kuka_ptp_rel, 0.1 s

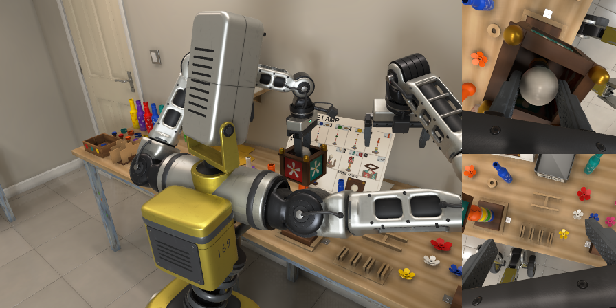R joints 153 78 -106 118 -68 101 -153, 345 -319 396, 41 11 -91, 28 -96 0, 110. L joints 143 -7 -126 81 -26 72 147, 388 -65 300, 0 0 -100, -100 3 0, 43. Torso joints 358. Base. Camera -498 -443 770, 73 53 -43, 55 -83 -10

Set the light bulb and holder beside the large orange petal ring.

L: PTP_REL {A1 0.03, A2 0.08, A3 0.04, A4 -0.15, A5 0.00, A6 0.23, A7 -0.08}
L: GRIP(38.6)
